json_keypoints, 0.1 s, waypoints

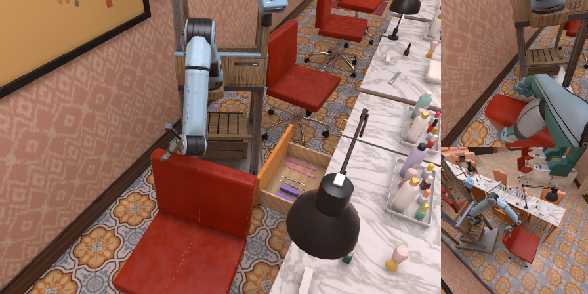R 690 -193 309, -5 -68 -73, -97 21 -13, 82, tips 15 0 125, 21 97 126, 4 97 125, -12 97 122, -28 99 105. Camera 1592 71 1201, -72 -4 -69, -4 100 -1
{"arm": {"points": [695.7, -111.0, 396.8, 739.2, -203.2, 315.5, 640.5, -182.0, 302.5], "thumb": [15.0, 0.1, 124.6], "index": [21.0, 96.8, 125.7], "middle": [4.0, 96.9, 125.3], "ring": [-12.4, 97.3, 121.6], "little": [-28.1, 98.8, 105.2]}}

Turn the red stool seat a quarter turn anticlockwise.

{"arm": {"points": [695.3, -111.1, 367.2, 740.6, -203.1, 286.0, 639.5, -182.3, 272.7], "thumb": [15.0, -2.7, 124.7], "index": [21.0, 96.9, 125.6], "middle": [4.0, 97.5, 125.3], "ring": [-12.4, 97.2, 121.7], "little": [-28.1, 97.9, 106.1]}}
